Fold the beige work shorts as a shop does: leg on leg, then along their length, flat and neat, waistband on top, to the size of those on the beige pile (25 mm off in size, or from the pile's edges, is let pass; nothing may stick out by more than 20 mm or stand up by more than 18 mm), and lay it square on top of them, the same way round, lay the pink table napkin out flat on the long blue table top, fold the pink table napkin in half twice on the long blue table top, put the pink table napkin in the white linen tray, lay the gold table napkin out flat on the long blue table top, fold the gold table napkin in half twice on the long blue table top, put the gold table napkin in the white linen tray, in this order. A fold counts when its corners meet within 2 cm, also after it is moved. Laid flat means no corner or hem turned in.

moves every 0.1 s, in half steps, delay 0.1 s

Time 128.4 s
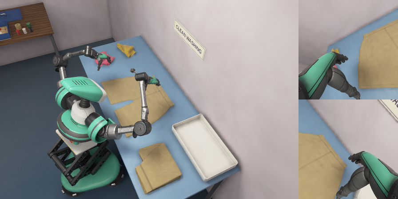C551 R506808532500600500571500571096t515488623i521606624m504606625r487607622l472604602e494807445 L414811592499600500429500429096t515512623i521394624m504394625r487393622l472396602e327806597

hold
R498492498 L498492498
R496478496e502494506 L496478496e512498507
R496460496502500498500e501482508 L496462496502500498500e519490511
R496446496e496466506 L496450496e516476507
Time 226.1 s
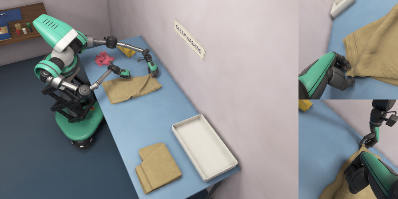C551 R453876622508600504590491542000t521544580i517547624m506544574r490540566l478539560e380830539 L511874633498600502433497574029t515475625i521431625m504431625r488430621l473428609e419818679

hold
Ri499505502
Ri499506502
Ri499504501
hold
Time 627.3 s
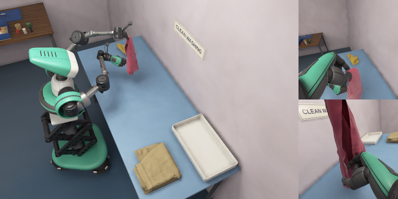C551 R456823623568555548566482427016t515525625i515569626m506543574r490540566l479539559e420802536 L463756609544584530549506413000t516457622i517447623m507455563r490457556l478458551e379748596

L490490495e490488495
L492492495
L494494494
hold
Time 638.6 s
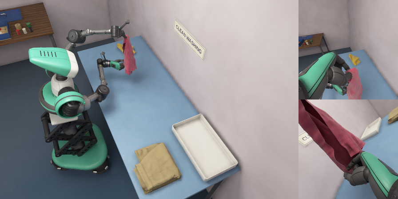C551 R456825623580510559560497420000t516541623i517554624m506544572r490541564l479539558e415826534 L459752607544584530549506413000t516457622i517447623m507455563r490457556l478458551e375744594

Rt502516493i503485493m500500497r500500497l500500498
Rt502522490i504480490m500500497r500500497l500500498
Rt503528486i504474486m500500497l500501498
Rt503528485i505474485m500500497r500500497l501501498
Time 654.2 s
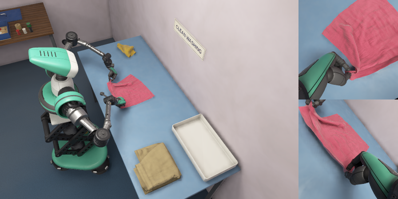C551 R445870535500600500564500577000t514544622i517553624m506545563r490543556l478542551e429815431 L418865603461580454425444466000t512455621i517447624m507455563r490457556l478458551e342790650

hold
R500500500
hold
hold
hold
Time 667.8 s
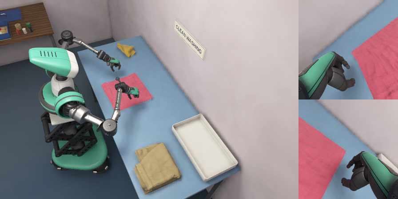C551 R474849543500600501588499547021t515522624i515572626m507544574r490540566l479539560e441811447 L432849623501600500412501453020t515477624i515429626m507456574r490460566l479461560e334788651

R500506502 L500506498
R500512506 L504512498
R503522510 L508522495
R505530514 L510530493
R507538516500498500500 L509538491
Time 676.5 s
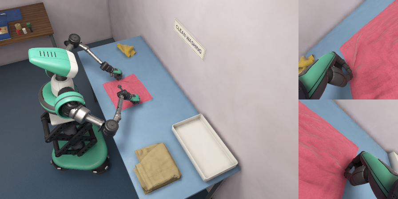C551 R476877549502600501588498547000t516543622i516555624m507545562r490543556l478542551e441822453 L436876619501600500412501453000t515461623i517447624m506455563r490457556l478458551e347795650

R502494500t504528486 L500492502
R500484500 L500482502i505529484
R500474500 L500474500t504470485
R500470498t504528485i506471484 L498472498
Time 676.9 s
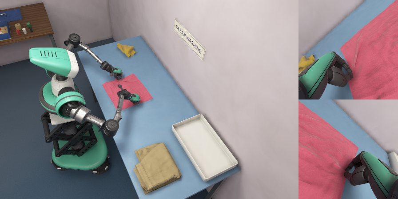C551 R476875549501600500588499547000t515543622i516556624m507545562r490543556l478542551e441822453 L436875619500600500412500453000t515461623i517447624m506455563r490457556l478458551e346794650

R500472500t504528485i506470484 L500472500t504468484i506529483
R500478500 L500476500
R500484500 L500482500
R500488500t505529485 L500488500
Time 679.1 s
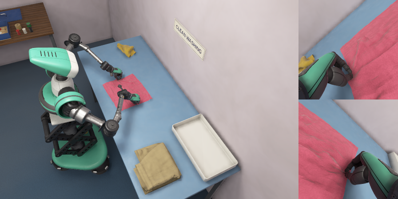C551 R476876549501600500588499547000t512544623i517553624m507545562r490543556l478542551e441823453 L436876619500600500412500453000t515461624i517448625m506455563r490457556l478458551e346795650

R500496498 L498496500
R500494498t506523489i504477488m500500502r500500501l500499501e502490500 L498494500t504473488i505525487m500500502r500501501l500501501
R502492500t504504497i500494496m500500504r500499504l501499503 L498492498t501490496i501507496m500501505r500502504l501502503
R504494502500500502500t503494501i499503501m500499509r500498508l501498505 L498494498t500501500i499497500m500501509r500501506l501502507
R506496502t503485502i498512502m500499506r500499505l501498507 L496496496t500509501i498488501m500501505r500502508l501502507
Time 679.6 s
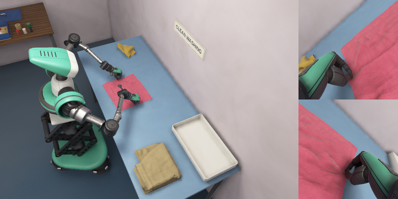C551 R476875549501600500588499547000t511543622i517554624m507544565r490542559l478541553e441821453 L435874619500600500412500453000t515461623i517447624m506456566r490459558l478460553e346794650

R508496501t505479502i498518502 Lt500517501i498481501
Rt502484501i499514500m500500502r500500502l500499504 L498498498m500500502
Rt500493500i500506500m500500502 Lt500508500i499493500r500500502l500500501
Rt499500500r500500502 Lt500501500i500499500
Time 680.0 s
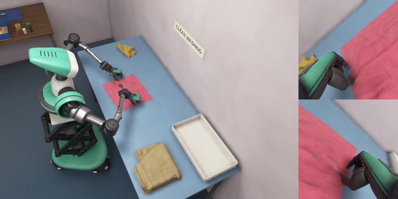C551 R477874550500600500588500547019t516523624i515570625m507543571r490541564l478539559e441821453 L435874618500600500412500453018t515476624i515430625m506456571r490460565l479461559e346794650

Ri500499500m500500502r500500502 Li500501500m500500502
Lm500500502
Rm500500502r500499501 Li500501500m500500502
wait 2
R500500500 L500500496t500501500
R500502500i500501500 L502502494502498500500i500499500
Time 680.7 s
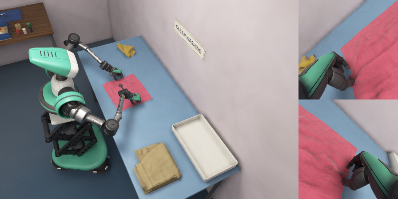C551 R477874550500600500588500547018t515524624i515569625m507543574r490540566l478539560e441821453 L435874618500600500412500453017t515476624i515430625m506457574r490460566l479461559e346794650

L501502492
R500502500t500499500 L501502492t500502500
R500502502 L501502492
R500504502 L502502494
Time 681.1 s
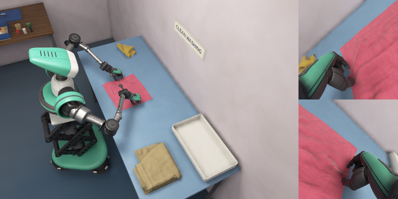C551 R477875550500600500588500547018t515524624i515570625m507543574r490540566l478539560e441821453 L435875617500600501412501452019t515477624i515429626m506457574r490460566l479461559e347794649

R500502500
L500500498
hold
hold
hold
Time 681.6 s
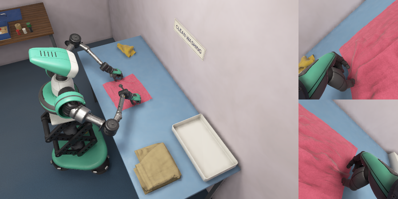C551 R477875550500600500588500547019t515523624i515570625m507543574r490540566l478539560e441822454 L435875616500600501412501452020t514478624i515429626m506457574r490460566l479461559e348794649

R500502500 L500502500
R500506500 L500506500
R500508500 L500508500
R500508500 L500508500
R500510500 L500510500t501499500
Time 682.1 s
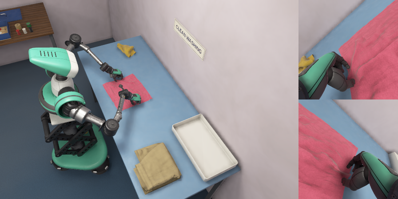C551 R477876550500600500588500547019t515523624i515570625m507543574r490540566l478539560e441822454 L435876616500600501412501452020t514478624i515429626m506457574r490460566l479461559e348795649

hold
hold
Rt501501500i500499500 L500510502t501498500i500501500
Rt501505499i500495499m500500499l501500499 Lt501496499i500505499r500500499
Rt501510498i501490498m500500497r500500497l501500497 Lt502491499i501509498m500500497r500500497l501499498
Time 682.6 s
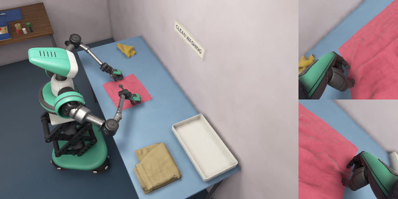C551 R477876550500600500588500548019t514523624i515570625m507543574r490540566l478539560e441822454 L435876616500600501412501452020t514478624i515429626m506457574r490460566l479461559e349795649

Rt502514497i502487497 Lt502490498i501510498
R502510500t502514497i502488497m500500497r500500497 L500508502t502489498i501509498m500500497r500500497l501500497
Rt501510498i501492498m500500497r500500497l501501497 Lt501489498i501509498m500500497r500500497l500500498
Rt500503500i500498500m500500497 Lt501494499i501505499m500500497r500500497l500500498
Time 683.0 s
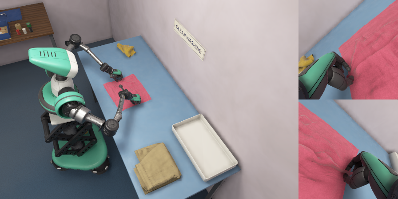C551 R477877550500600500588500548000t516537621i517556622m507543571r490540563l479539557e441822454 L435876616500600501412500452004t515468622i516441623m506457571r490460563l479461557e349795649

R500506498t499498501i499502501m500500497r500500497 L500508500t500499501i500500501m500500497r500500497l500500498
R500508498t500496502i499504502m500500497r500500497l500500498 Lt500502501i499497501m500500497r500500497l501499498
R500508498500500500500t499495502m500500497r500501498 Lt500503502i499497502m500500497r500499498l500499498
R500510498t499494502i499505502m500501499l500501499 L500510502t500504502i499497501m500499499
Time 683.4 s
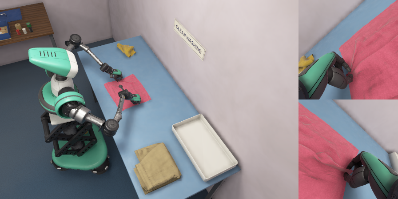C551 R477877550501600501588499548000t516539621i517556623m507544567r490540559l479540554e441822454 L435876616501600501412501452000t515464622i516443623m507457567r490460559l479460554e349795649

Rt499495502m500500501r500502501l500501501 Li499497501m500500501r500499501l500500501
Rt499495502i499505502r500501501l500500501 Lm500500502
Rt499494502i499506502m499500502r500500502l500500502 Lt500505501i499497501m500500502r500500502
Rt499491502i498508502m499499504r499500503l501498503 Lt500507502i499495501m500499504r500501503l500500502
Rt499490502i498509502m500498504r499500504l501498503 L498510502t500509502i499493501m500499504r500502504
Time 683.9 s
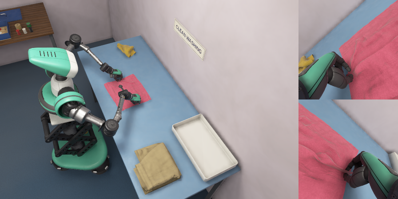C551 R477877550501600501588499548000t516537622i516557624m507544567r490541560l479540554e441822454 L436876616501600501412501452001t515464623i516441624m507456568r490459560l479460554e349795649

R502512498m500499504l500498503 Lt500509502i499492501m499499504
Rt500490502i499509501r500500502l500500502 Lt500510502i500493501r500500502l500500502
R500512498t500492502i499507501m500501502r500500502 Li500496501m500500502r500500502
Ri499506501m500501502l500501501 Lt500509502r500499501
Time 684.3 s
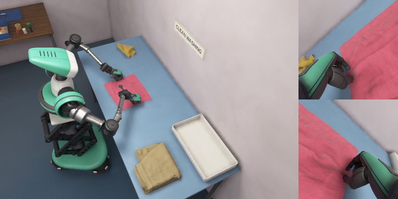C551 R478876550501600501588499548006t515532623i515562625m506542572r490541564l479538558e441822454 L436876616501600501412501452007t515467623i515435625m506455572r490461564l478460556e349795649

R500510498t500496502i500501501r500499502 Lt500505502i499500501m500501502r500499501l501501502
Rt500501500i500498499r500499501 Lt500500501i500502499m500501501
Rt501510498i502490497m500500498r500500498l501500498 L496510500t501492498i501509497m500501498r500499499l500501500
Rt501517495i502483495m500500497r500500497 Lt501487497i502514496m500500497r500500497l500500497
Rt502518494i503483495m500500497r500500497l501501497 Lt502487496i502513496m500500497
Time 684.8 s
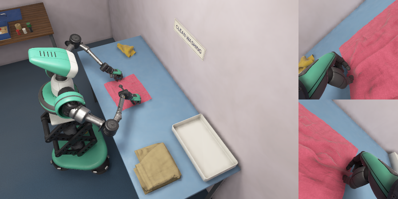C551 R477876550501600501588499548008t515531624i515565625m506543574r490540566l478539559e441822454 L436876616501600501412501452007t515468624i515435625m506456574r491460566l479461559e348795649

R502508500t502516494i503486495m500500497r500500497 Lt502487496i502512496m500500497r499500497
Rt501512496i502489496m500500497r500500497l501501498 L500508500t501493498i501507498m500500497r499500497l501499498
R500508500t500509497i500492497m500500497r500500497l500500498 Lt500496499i500503499m500500497l501499498
R500510500t500506498i499494498m500500497r500500497l500500498 L500508500t500499500i499501500m500500497r500500497l501499498
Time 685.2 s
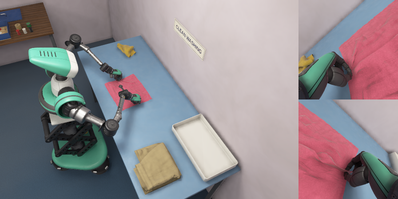C551 R477877550500600501588499548000t516541622i518555623m507543569r490540562l479540556e441822454 L435877616501600501412501452000t516457621i517447622m506456569r490460562l479460556e348795649

Rt501502500i500497500m500500497l500500498 L500510502t500501501i499499501m500500497l500500498
Rt501500501i500500501m500500497r500501497l500501498 Lt500503502i499497502m500500497r500499497l500500498
Rt501498501i500501501m500501498r500501498 Lt500504502i499496502m500499498r500499499l500499499
R500512498t500498501i499502501m500501500r500502499 Lm500500501r500499500l500500501
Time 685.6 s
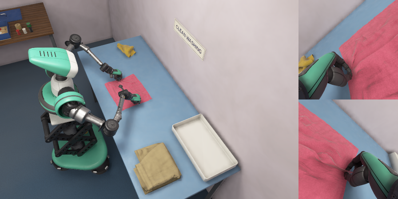C551 R477877550501600501588499548000t515541622i517556624m507543565r490540559l478540553e441822454 L436877616501600501412501452000t515458622i517446623m507456566r490460559l479460553e349795649

Rt500497501m500500502r500501501l500500501 Lt500504501m500500503r500500502
Ri499503501m500500503r500500503l501499503 Lt500505502i499496502m500501504r500500503l501501503
Rt500496502m500500504r500499504 Li499495502m500500503r500500503
Ri499504501m500500504l501499503 Lt500505502m500500503r500500503l501501503
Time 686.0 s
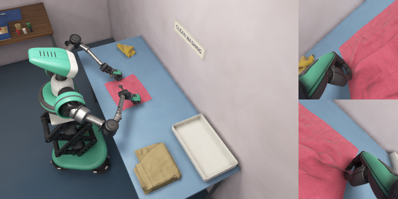C551 R477876550501600501588499548000t515540622i516556624m507544566r490542559l478541553e441822454 L436876616501600501412502452000t515458622i517446623m507456568r490459560l478460554e348795649

Rr500500503
Rm500500502r500500502l500500502 Li499496501m500500502r500500502
Rm499500502 Lm500500502l500500501
Rt500494501r500500501l500500502 L498510500l500500501
R500512498498500502500i500502501m500500503r500499503l500499503 L498506500r500500501
R500512498496500504500t500493502r500500502l500500502 L498500502l500500501
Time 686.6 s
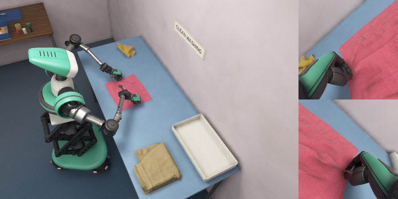C551 R477876550501600501588499548000t515541623i516558624m506544572r490541563l479540557e441822454 L436876616501600501412501452000t515459623i516445624m507456572r490459564l479461558e348795649

Rt500496502m500500502r500500502l500500501 L500494502i499496501
R498512496496500504500t500500501i500499500 L502488502498500502500t500506501i499495501m500500501
R496512496t501511496i502489496m500500498r500500498l500500498 L504482500i499497501r500501501l500500501
R496512496t502523489i504477489m500500497r500500497 L506482502498500502500t500510500i499492500m499500502
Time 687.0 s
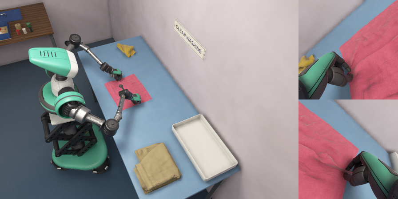C551 R477876550499600500588501548000t515539623i516557624m506544574r490541566l479539559e441822454 L435875616500600501412501452000t515463624i516441625m507456572r490459564l479461559e348795649

Rt504529485i506472485m500500497l501500497 L506486504498500504500t500504500i500498500r500500501
Rm500500497r500500497 L506490504t500508500i500494500
Rm500500497r500500497l501501498 L506492502498500502500t500510500i500490500
Ri506471484m500500497l501501498 Lt500513500i499487500
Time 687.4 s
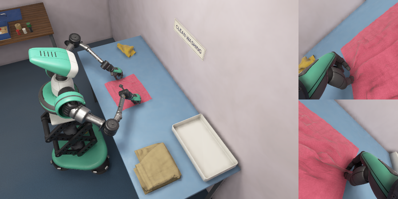C551 R477876550499600500588501548000t515541623i516555624m506544571r490540563l479539557e441822454 L436872617498600499412498452010t515471624i515436625m506456575r490460566l478461559e348793649

Rt504529485m500500497r500500497l500500498
Rm500500497l500500498
Rm500500497r500500497l500500498 Li500499500
Rm500500497l500501498
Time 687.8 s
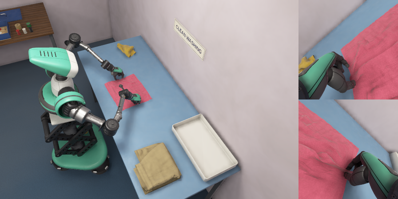C551 R477876550499600500588501548000t515541623i516555624m506544567r491540559l479540554e441822454 L437871617498600499412497452028t515483624i515423625m506456575r490460566l478461559e348793649

Rm500500497r499501498l500501498
Rm500501498
Rl500501499
Rm500501499r500501499
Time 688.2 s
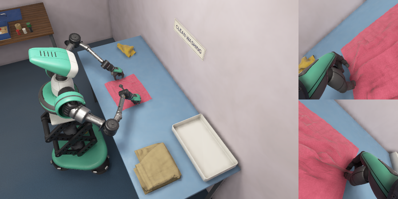C551 R477876550499600500588501548000t515541623i516555624m507545563r490542556l478542551e441822454 L437871617498600499412497452029t515484624i515423625m506456575r490460566l478461559e348793649

hold
Rr500502499
hold
hold
L502502502
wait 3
L506498502t500499500
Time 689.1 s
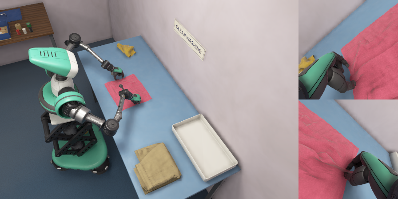C551 R477876550499600500588501548000t515541623i516555624m507545563r490543556l478542551e441822454 L437872617498600499412497452029t515484624i515423625m506456575r490460566l478461559e348793649

L512496507t500498500i500502500
L521494513502502498500t500495500i500504500m500500499
L529496516t500498500i500502500
L535498520t500497500i500504500e522492493
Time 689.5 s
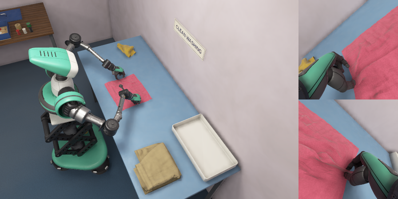C551 R477876550499600500588501548000t515541623i516555624m507545563r490543556l478542551e441822454 L439871618498600499412498452026t515482624i515424625m506456574r490460566l478461559e349793649

L539500521502500498500t501489498i501512498m500500498r500500498l501500498
L541502521t500497500i500504500m500500501r500500501l501500500
L541510521t500494499i500506499m501500500r500500499l500500499
L537514520t500503501i499497501m500500502r500500501l500500501
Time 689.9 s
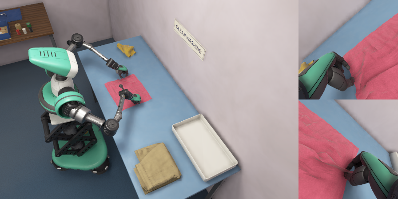C551 R477876550499600500588501548000t516541623i516555624m507545563r490543556l478542551e441822454 L448871623499600500412500453015t515474624i516432625m506456573r490460565l479461559e354793647

L531516516t500499500i500503500m500500501
L523514511t500502501i500498501
L514510507i500499500
L508506503
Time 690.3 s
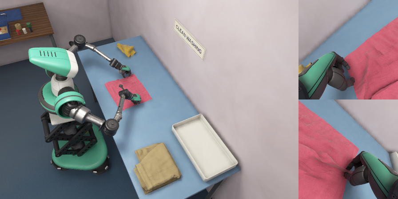C551 R477876550499600500588501548000t515541623i516555624m507545563r490543556l478542551e441822454 L454874626499600500412499453016t515475624i516432625m506457574r490460566l479461559e359794646

hold
hold
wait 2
L500502500
L500504500
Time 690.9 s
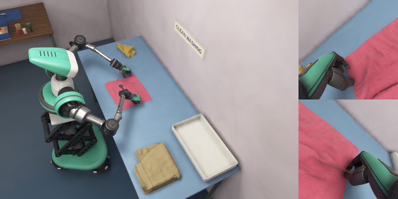C551 R477876550499600500588501548000t516541623i516555624m507545563r490543556l478542551e441822454 L455875626500600500412500453017t515476625i516431625m506456574r490460566l479461559e359795645

L500504500
hold
L502502500
hold
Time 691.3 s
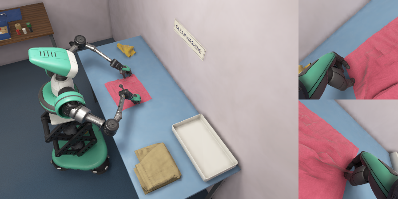C551 R477876550499600500588501548000t516541623i516555624m507545563r490543556l478542551e441822454 L455875627500600500412500453017t515476625i516431625m506456574r490460566l479461559e359795645

hold
hold
L504500502
L510502505
L517504509
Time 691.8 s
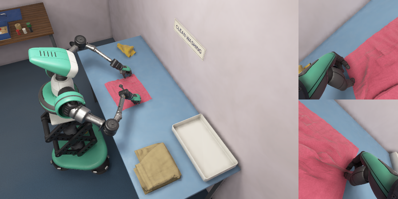C551 R477876550499600500588501548000t516541623i516555624m507545563r490543556l478542551e441822454 L455876627500600500412500453017t515476625i516431625m506456574r490460566l479461559e360795645

L519504509
L521504509
L519506509
L519506511
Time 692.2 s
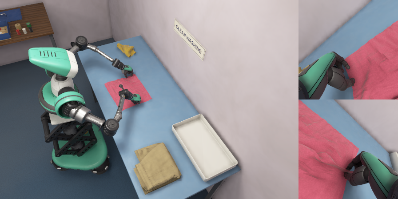C551 R477876550499600500588501548000t516541623i516555624m507545563r490543556l478542551e441822454 L459876629500600500412500453017t515476625i516431625m506456574r490460566l479461559e362796644

L519506511i499500500
L519506511
L519506511t500498499
L519506511
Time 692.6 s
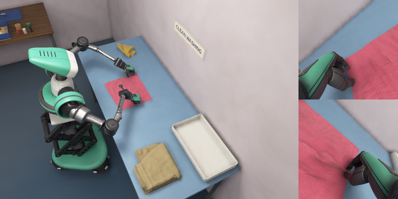C551 R477876550499600500588501548000t516541623i516555624m507545563r490543556l478542551e441822454 L463876631499600500412500453018t515477625i515431625m506456574r490460566l479461559e365797643

L519504509
L519504511t501498500i500498501
L519504511t500500501
L514504507
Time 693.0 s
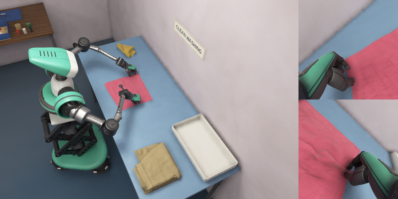C551 R477876550499600500588501548000t516541623i516555624m507545563r490543556l478542551e441822454 L467876633500600500412500453015t515475624i515432625m506457574r490460566l479461559e367798641

Li499497500
Li499497500
L500506502
hold
L502500500
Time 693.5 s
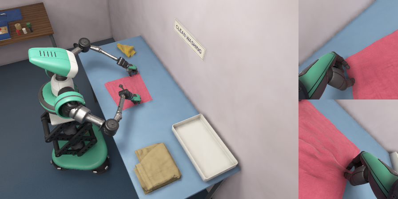C551 R477876550499600500588501548000t516541623i516555624m507545563r490543556l478542551e441822454 L468876633500600500412500453018t515476625i515430625m506456574r490460566l479461559e368798640

L500496500
L500488502t501500499
L498474502i500501500
L498464498498500500500
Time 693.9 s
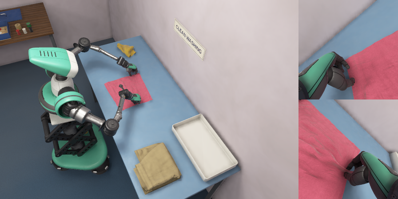C551 R477876550499600500588501548000t516541623i516555624m507545563r490543556l478542551e441822454 L468874633500600500412500453017t515475624i515429625m506456574r490460566l479461559e368798641

L483462491
L467468482
L452476477
L450480475e463482516
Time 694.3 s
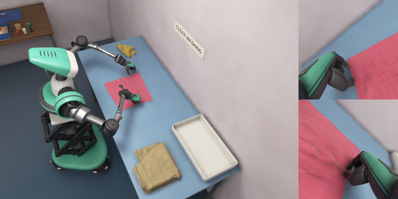C551 R477876550499600500588501548000t516541623i516555624m507545563r490543556l478542551e441822454 L463867631500600499412500453017t515476624i515430625m506456574r490460566l479461559e364795643

L448488473e465486514
L448494473e463492514
L452502477e467498512
L459508481
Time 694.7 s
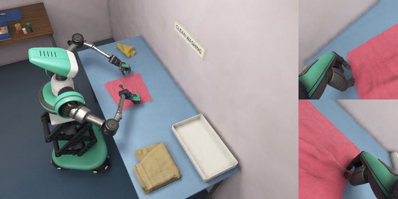C551 R477876550499600500588501548000t516541623i516555624m507545563r490543556l478542551e441822454 L452865625500600500412500453017t515476624i515430625m506456574r490460566l479461559e355792647

L467512484
L477514489
L490508495
L498504498
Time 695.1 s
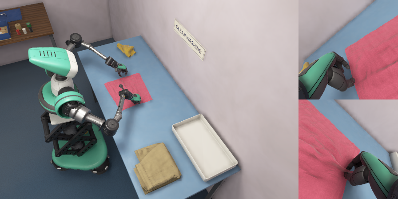C551 R477876550499600500588501548000t516541623i516555624m507545563r490543556l478542551e441822454 L446867623500600499412500453017t515476624i515430625m506456574r490460566l479461559e351793648

hold
hold
L500504500
L498510498
L494518498500502502500
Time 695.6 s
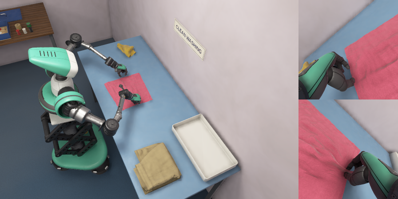C551 R477876550499600500588501548000t516541623i516555624m507545563r490543556l478542551e441822454 L445868623500600499412499453017t515476624i515430625m506456574r490460566l479461559e351793648

L492522497500504502500
L492524497
L494524496500504500500
L496520498
